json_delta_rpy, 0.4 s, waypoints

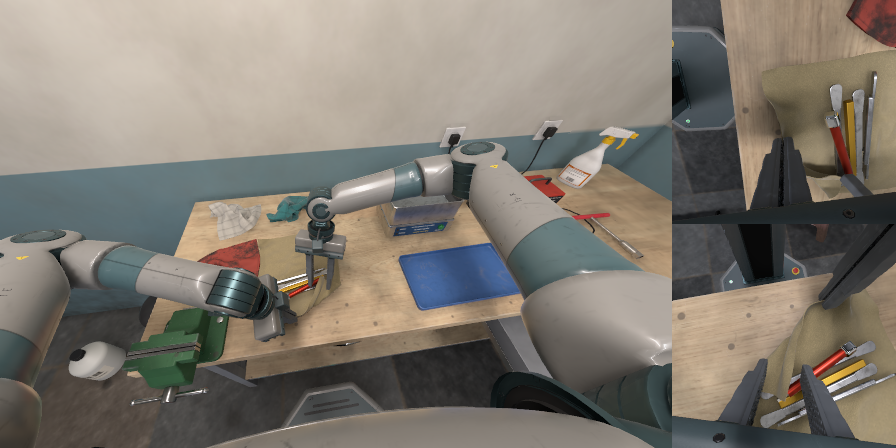R 452 -7 961, -30 10 -95, 33 94 -1, 44. L 364 79 953, 13 -24 -96, 98 16 9, 2. Base. Head -8 48. Camera 135 -10 1576, 66 -9 -75, -14 -99 0

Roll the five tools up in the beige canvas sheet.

{"right": {"position": {"x": -10.8, "y": 7.3, "z": -33.4}, "rotation": {"roll": 0.1, "pitch": -0.2, "yaw": 0.0}}, "left": {"position": {"x": -0.3, "y": -0.2, "z": 0.3}, "rotation": {"roll": 0.0, "pitch": 0.0, "yaw": -0.1}, "grip": 0.00}, "base": {"forward": -0.1, "left": 0.0, "turn_left": 0.0}}
